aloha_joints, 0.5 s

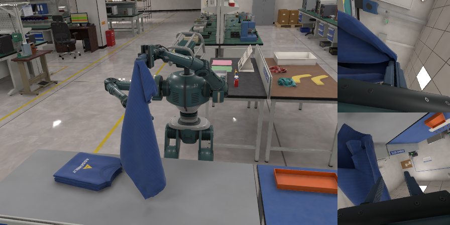R joints 39 95 -45 139 114 -9 -21, 406 -187 1151, 63 74 -25, -74 66 10, 50. L joints 135 -18 -97 34 60 -51 -28, 618 -143 1556, 98 -18 3, -3 1 100, 2. Torso joints 445. Base. Camera 1876 243 1875, -89 -18 -41, -18 98 -4
[2.352, -0.306, -1.695, 0.601, 1.041, -0.887, -0.483, 0.02, 0.683, 1.660, -0.785, 2.425, 1.992, -0.153, -0.361, 0.45, 0.445, 0.000, 0.000, 0.000]

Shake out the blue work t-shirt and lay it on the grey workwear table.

[2.352, -0.306, -1.696, 0.602, 1.039, -0.886, -0.480, 0.00, 0.775, 1.541, -0.835, 2.436, 1.369, -0.354, 0.257, 0.45, 0.444, 0.000, 0.000, 0.000]
